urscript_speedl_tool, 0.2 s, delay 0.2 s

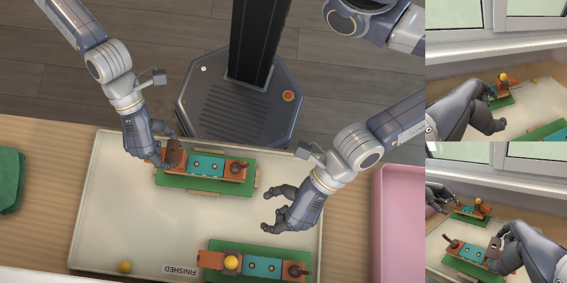R -87 857 238, 52 85 -6, -14 1 -99, 29, tips 15 18 124, 15 78 125, 7 45 63, -10 43 56, -22 41 51. L 120 864 108, -58 81 8, 13 0 99, 30, tips 15 -16 124, 15 -79 126, 7 -43 74, -10 -40 66, -21 -39 60. Base. Camera 1053, 0 96 29, 100 0 0

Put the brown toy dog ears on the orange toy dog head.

speedl(in_tool([-0.012, 0.000, 0.021, 0.00, 0.00, 0.00]), a=5) # right
rq_move(218) # right
set_thumb([0.000, 0.000, 0.000]) # right
set_index([0.000, 0.000, 0.000]) # right
set_middle([0.000, 0.000, 0.000]) # right
set_ring([0.000, 0.000, 0.000]) # right
set_little([0.000, 0.000, 0.000]) # right
speedl(in_tool([0.000, 0.000, 0.000, 0.00, 0.00, 0.00]), a=5) # left
rq_move(174) # left
set_thumb([0.000, 0.000, 0.000]) # left
set_index([0.000, 0.000, 0.000]) # left
set_middle([0.000, 0.000, 0.000]) # left
set_ring([0.000, 0.000, 0.000]) # left
set_little([0.000, 0.000, 0.000]) # left
set_base([0.000, 0.000, 0.00])
